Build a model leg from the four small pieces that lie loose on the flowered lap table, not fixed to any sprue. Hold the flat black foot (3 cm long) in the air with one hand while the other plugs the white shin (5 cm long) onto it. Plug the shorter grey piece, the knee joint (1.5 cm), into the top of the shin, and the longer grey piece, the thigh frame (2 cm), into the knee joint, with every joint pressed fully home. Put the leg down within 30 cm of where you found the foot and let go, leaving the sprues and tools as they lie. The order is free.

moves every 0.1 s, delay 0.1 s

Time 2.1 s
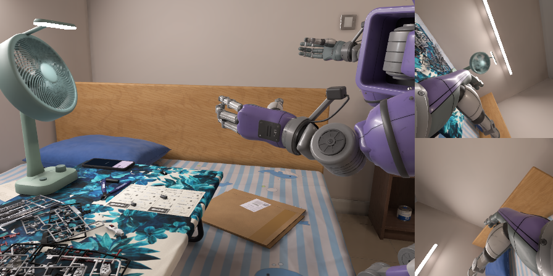C514 R586490546403485517515512598096t515488623i521606624m504606625r487607622e661562511 L523525416496483598600500504096t515512623i521394624m504394625r487393622e611508342

hold
R500503500e493506491 L500503500
R499511501e481518475 L500510500e497504501
R499520501e473527465 L499519500e496508502
R499526501e473529464 L499524501e495513503
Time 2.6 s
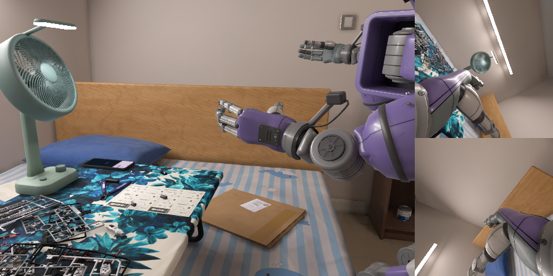C514 R585493546403485517515512598096t515488623i521606624m504606625r487607622e658565506 L523528416496483598600500504096t515512623i521394624m504394625r487393622e611509342

R500526500e477527469 L500525501e497516504
R501522500e479523476 L500523500e498515504
R501515499e480518487 L500517499e500512504
Re486509493 Le501507503
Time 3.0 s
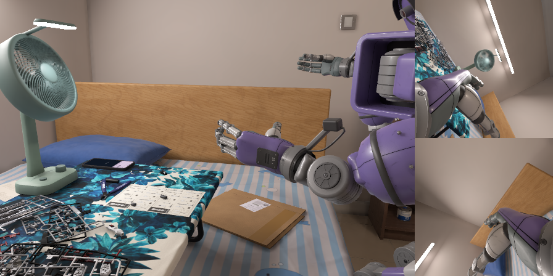C514 R585504546403485517515512598096t515488623i521606624m504606625r487607622e648577493 L523539416495483598600500504096t515512623i521394624m504394625r487393622e609515343

L501502500
R500500499
R500504500 L500503500
R500504500e498504499 L500503500e499502501
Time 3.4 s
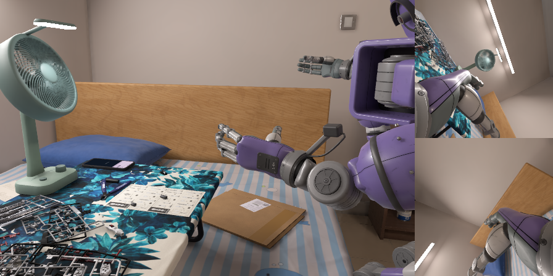C514 R586505546403485517515512598096t515488623i521606624m504606625r487607622e645580491 L523540416496483598600500504096t515512623i521394624m504394625r487393622e609517344

R500504500e495504499 L500504500
R500504500e495504498 L500504500
R500504500e497504498 L500504500
R500505500e497504497 L500505500
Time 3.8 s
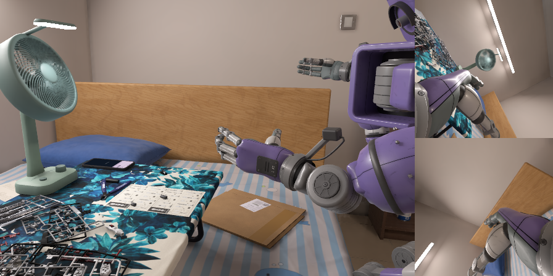C514 R586506546403485517515512598096t515488623i521606624m504606625r487607622e643581490 L523541416496483598600500504096t515512623i521394624m504394625r487393622e609518344

R500505500e497504497 L500505500
R500505500e497504497 L500505500
R500504500e497504497 L500505500
R500504500e497504498 L500504500
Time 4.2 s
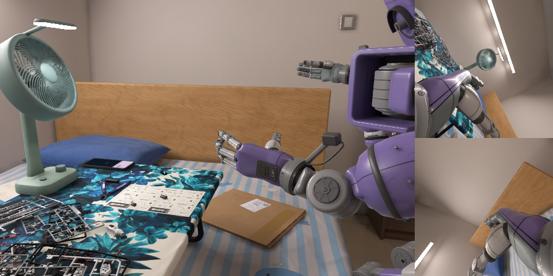C514 R586508546403485517515512598096t515488623i521606624m504606625r487607622e642583489 L523543416496483598600500504096t515512623i521394624m504394625r487393622e609520345

R500504500e497503498 L500503500
R500503500e498503498 L500503500
R500501500e498501499
R500501500 L500502500
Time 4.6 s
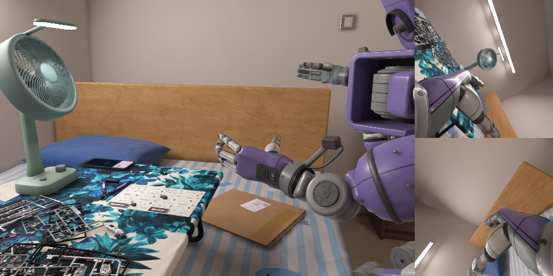C514 R586510546403485517515512598096t515488623i521606624m504606625r487607622e641585488 L523545416496483598600500504096t515512623i521394624m504394625r487393622e609521345

hold
L500500500
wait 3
Lm500502500
Li498500500m500519499r500511501
Li496500500m500544485r500542494
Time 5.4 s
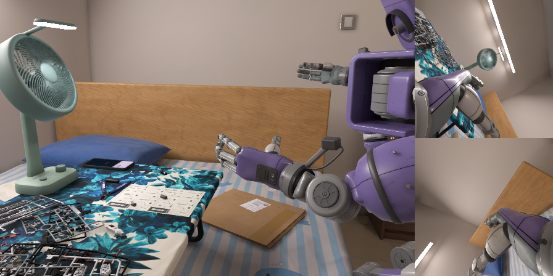C514 R586510546403485517515512598096t515488623i521606624m504606625r487607622e641585488 L523545416496483598600500504096t515512623i521394624m504394625r487393622e609521345

Li495500500m502556462r502564467
Li496500500m502543456r503553448
Lm502520467r503526454
Lr501504475
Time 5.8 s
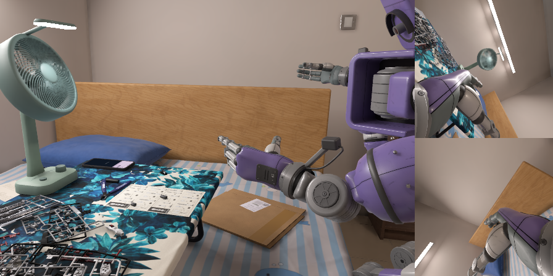C514 R586510546403485517515512598096t515488623i521606624m504606625r487607622e641585488 L523545416496483598600500504074t515512623i516395624m505451592r489456593e609521345

Lm500502493r500500491
Li500503501m500500495
L494503501498499500500t500494501i500511501r500500498
L485506502494496499500t500489502i500516500
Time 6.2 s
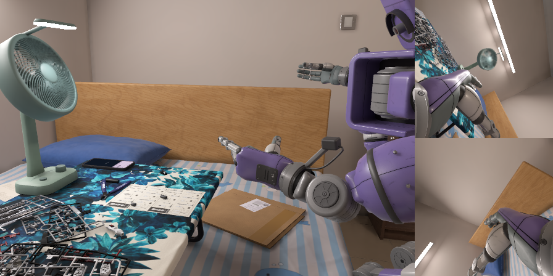C514 R586510546403485517515512598096t515488623i521606624m504606625r487607622e641585488 L523545416496483598600500504071t515512623i515395624m506457576r490460567e609521345

L476509504490494498500t500488501i500514496
L469512505487492498500t500489500i500512489
L463516505485491498500t500490494i501512484
L459520506483490497500t500489487i501511487
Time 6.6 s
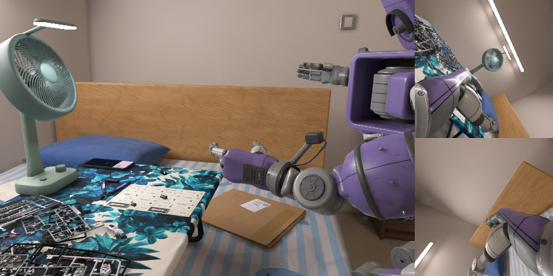C514 R586510546403485517515512598096t515488623i521606624m504606625r487607622e641585488 L515548417489493599599499510052t515501625i516412623m506456574r490460566e604523345

L457524507481490497500t501488483i501510493
L458528506480490497500t501490487i501509498
L458527505480490496500t501489493i501506500
L456523504478489495500t501490498i501505500
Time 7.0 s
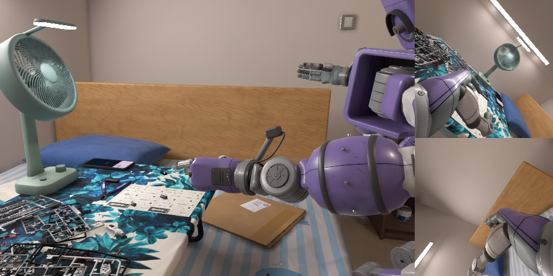C514 R586510546403485517515512598096t515488623i521606624m504606625r487607622e641585488 L495560420475522594597500526028t516485609i517428608m506456574r490460566e593532346

L453518503475489494500t501489499i500504500
L452512500474489493500t500497498i501506497m500500499r500500499
L452508497473488491500t500503500i500502500m501500500e445483517
L454504494472487490500t500501500e444475521
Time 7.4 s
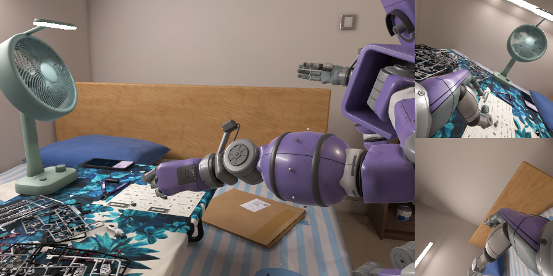C514 R586510546403485517515512598096t515488623i521606624m504606625r487607622e641585488 L475570420466554577592503539013t517473606i518434608m506457574r490460566e576537351

L459502490473487489500t500498500m500500501e448474524
Re501499499 L465501486474487488500t500496500e454476528
L472502482475486486500t500495499i501505498m499500499
L480503480477485484500t501489496i502511494m500500497r500500497
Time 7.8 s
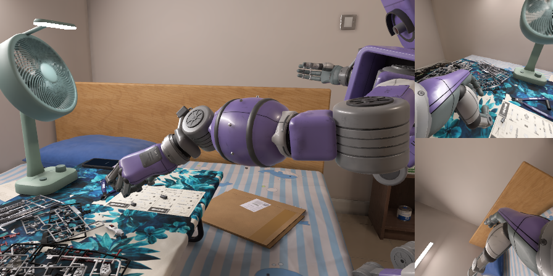C514 R586510546403485517515512598096t515488623i521606624m504606625r487607622e641585488 L458572414466584543584506554013t517474606i518434608m506457574r490460566e555527361

L489504477480485482500t500499500i499499500m500500501r500500501
L498507476483485481500m500500501r500500501
L504511477486487482500
L508515481490489485500i500497501
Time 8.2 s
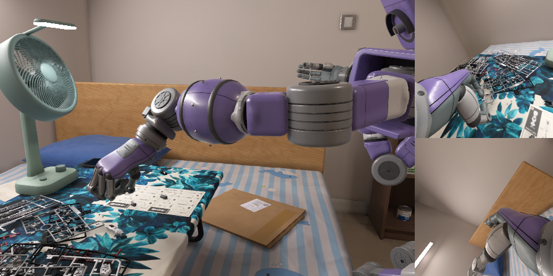C514 R586510546403485517515512598096t515488623i521606624m504606625r487607622e641585488 L453575403485598511572504569007t517469605i518437607m506457574r490460566e542523373

L507517487494492490500
L503517494497496495500
L501513498
hold
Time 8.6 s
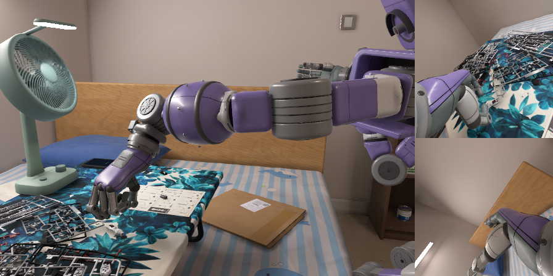C514 R586510546403485517515512598096t515488623i521606624m504606625r487607622e641585488 L456581397500600500564500577011t517471606i518434608m506457574r490460566e537522378

L500501500
hold
hold
L500504500
L500510500
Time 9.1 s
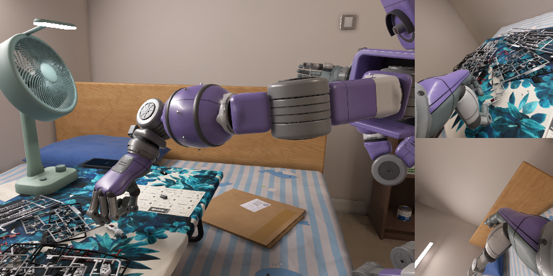C514 R586510546403485517515512598096t515488623i521606624m504606625r487607622e641585488 L456583397500600500564500577011t517472606i518434608m506457574r490460566e537522378

L500513500
L500513500
L500510500
L499508500
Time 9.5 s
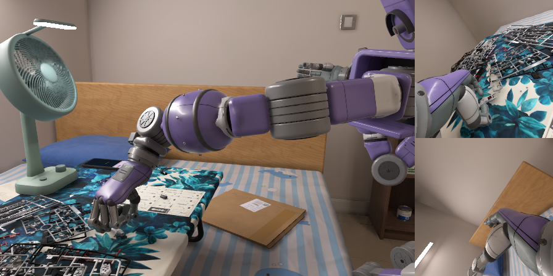C514 R586510546403485517515512598096t515488623i521606624m504606625r487607622e641585488 L456588397500600500564500577011t517472606i518434608m506457574r490460566e537523379

L500506500
L500505500
L500503500
hold
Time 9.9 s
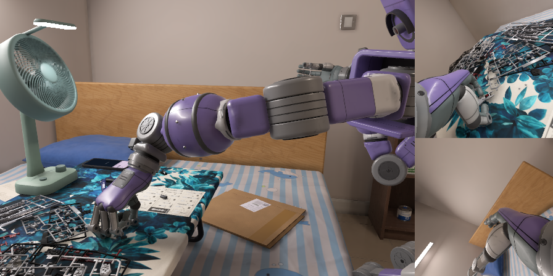C514 R586510546403485517515512598096t515488623i521606624m504606625r487607622e641585488 L456590397500600500564500577011t517472606i518434607m506457574r490460566e536523380

Li499500501
hold
hold
Lt500495500i500504501
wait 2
Li500504500
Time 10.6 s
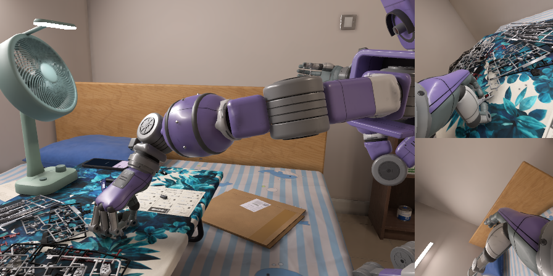C514 R586510546403485517515512598096t515488623i521606624m504606625r487607622e641585488 L456590397500600500564500577006t517468606i518437607m506457574r490460566e536523380

Li500504500
Lt500499500i500504500
Lt500498500i500504501
Lt500497500i500504501
Li500504501
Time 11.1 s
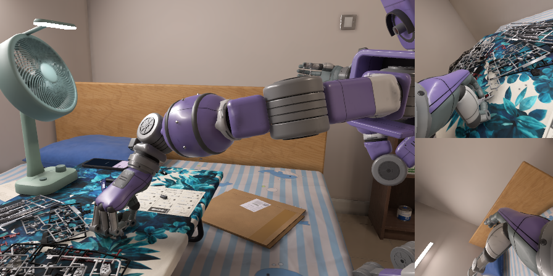C514 R586510546403485517515512598096t515488623i521606624m504606625r487607622e641585488 L456590397500600500564500577002t517466606i518440607m506457574r490460566e536523380

Lt500499500i500502500
Lt500500499i500502499r500500499
Lt501498498i501503498m500500497r500500497
hold
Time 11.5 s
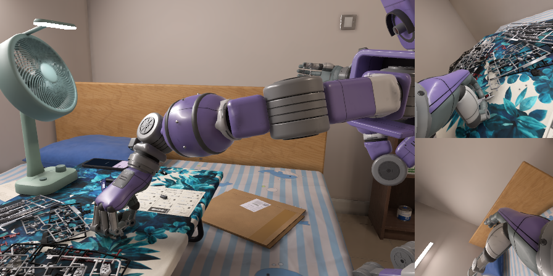C514 R586510546403485517515512598096t515488623i521606624m504606625r487607622e641585488 L456590397500600500564500577000t517465606i518442608m506457574r490460566e536523380

Lm500500497r500500497
Li500503500m500500497r500500497
Lm500500497
Lm500500497r500500497
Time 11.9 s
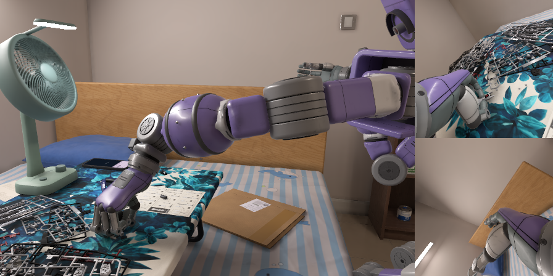C514 R586510546403485517515512598096t515488623i521606624m504606625r487607622e641585488 L456590397500600500564500577000t518464605i519443607m506457570r490460562e536523380

L500501500t500497499m500500497r500499497
L501499500m500500497
L501496500
L500492500m500499498r500499499
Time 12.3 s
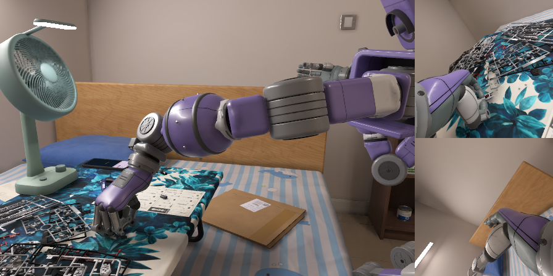C514 R586510546403485517515512598096t515488623i521606624m504606625r487607622e641585488 L456590397500600500564500577000t517464606i519443607m506457566r490459558e536523380

L500487500t500498500i500502500m500499500r500499500
L500483500m500499501r500500501
L502480505500499500500i500502499m500500502r500500502
L506479514m500500502
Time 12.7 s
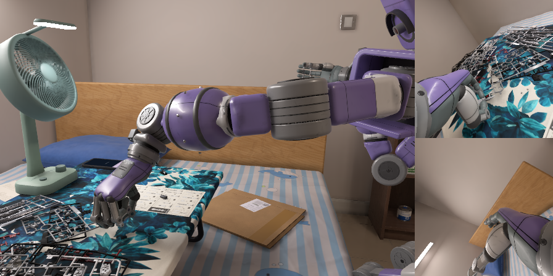C514 R586510546403485517515512598096t515488623i521606624m504606625r487607622e641585488 L456584397500600500564500577000t517465606i518443608m506456566r490458559e537523379

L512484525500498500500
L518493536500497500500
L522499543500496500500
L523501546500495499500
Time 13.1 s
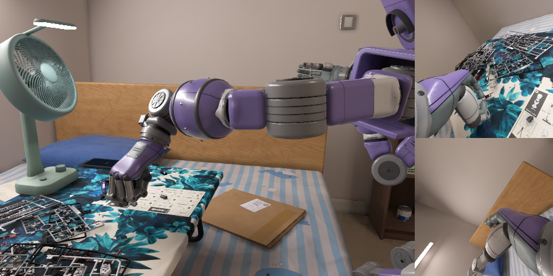C514 R586510546403485517515512598096t515488623i521606624m504606625r487607622e641585488 L462579410499600500561500579000t517465606i518443608m506456567r490458560e536522380

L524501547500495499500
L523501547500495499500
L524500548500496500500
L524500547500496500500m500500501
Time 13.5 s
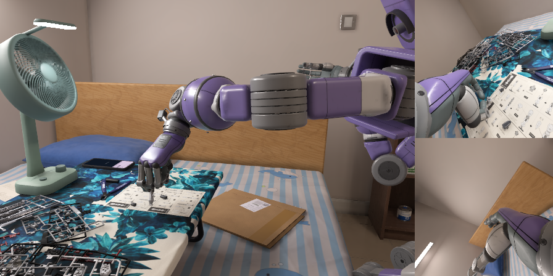C514 R586510546403485517515512598096t515488623i521606624m504606625r487607622e641585488 L472579430500600500555500583000t517463606i519444607m506456567r490458560e531521389

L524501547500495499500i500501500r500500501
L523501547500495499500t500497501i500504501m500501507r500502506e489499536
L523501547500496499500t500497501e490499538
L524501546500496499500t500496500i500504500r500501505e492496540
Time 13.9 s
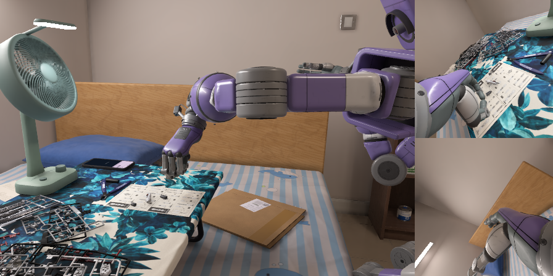C514 R586510546403485517515512598096t515488623i521606624m504606625r487607622e641585488 L482579450500600500549500587000t518461606i519446608m506457571r490460563e526519403

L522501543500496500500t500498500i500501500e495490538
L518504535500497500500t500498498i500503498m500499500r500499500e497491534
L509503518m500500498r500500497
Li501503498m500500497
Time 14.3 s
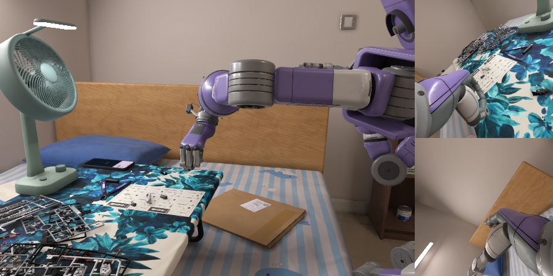C514 R586510546403485517515512598096t515488623i521606624m504606625r487607622e641585488 L491580466500600499545501589000t517460606i519448608m506457574r490460566e523516419

Lm500500497r500500497
R500500500 L498500497500502500500i500501499
L494500493500507500500t500503501i499496500m500500501r500500501
L490500487500513500500t500508501i498490500m500500502r500500503
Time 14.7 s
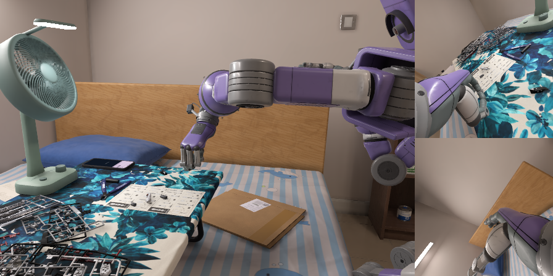C514 R586510546403485517515512598096t515488623i521606624m504606625r487607622e641585488 L490580466500600499547501588000t517460606i519448607m506457570r490460562e523516420

L486500482500518500500t500511501i498488501
L483500478500522500500i499491500m500500502r500500502
L481500476500524500500m500500502r500500501
L480500474500526500500
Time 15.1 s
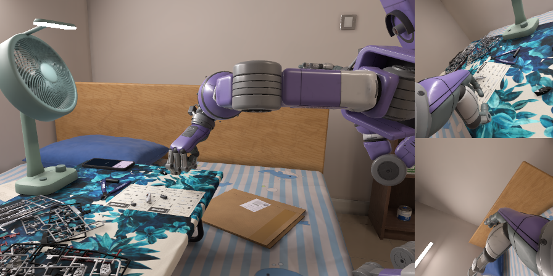C514 R586510546403485517515512598096t515488623i521606624m504606625r487607622e641585488 L484580458500600499570500571009t517470607i518436608m507457573r490460565e525517408

L479500473500527500500
L478499472501527500500
L478499472501528500500
L479500473500527500500
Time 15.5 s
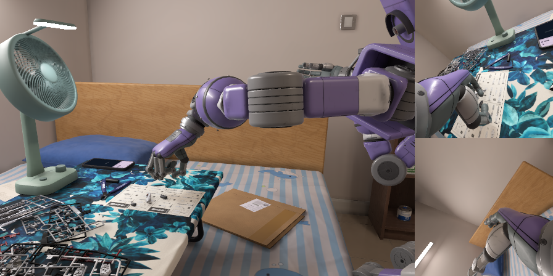C514 R586510546403485517515512598096t515488623i521606624m504606625r487607622e641585488 L475580446500600500592500539010t517471607i518436607m507457574r490460566e530521391

L481500475500524501500
L483501479500521501500
L487503483500517500500
L491507488500512500500
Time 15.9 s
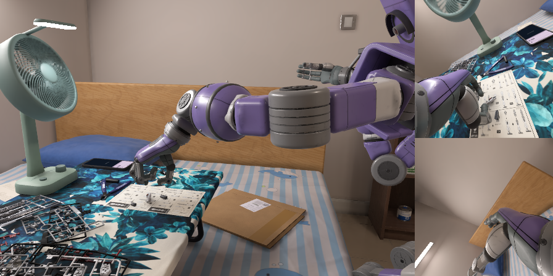C514 R586510546403485517515512598096t515488623i521606624m504606625r487607622e641585488 L468580437500600500600500509010t517471607i518436607m507457574r490460566e537526378

L496510494
L499510498500501500500e500497499
hold
hold
